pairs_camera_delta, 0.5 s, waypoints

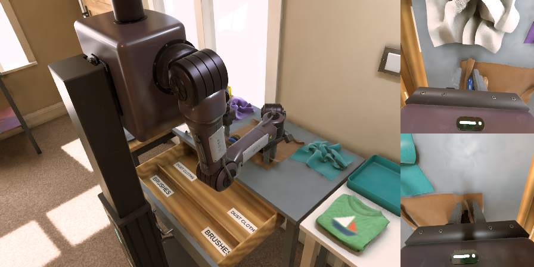R 274 95 1148, 10 80 59, -78 42 -45, 26. L 105 10 1289, 11 80 59, 78 -44 44, 28. Base. Camera 1613, -10 -80 -59

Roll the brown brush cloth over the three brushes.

R: position x=+1 y=+8 z=+6 rotation rx=+0.1 ry=+0.0 rz=+0.0 | L: position x=+1 y=+8 z=+6 rotation rx=+0.0 ry=+0.1 rz=-0.1 | base forward=+0 left=+0 turn_left=+0.0
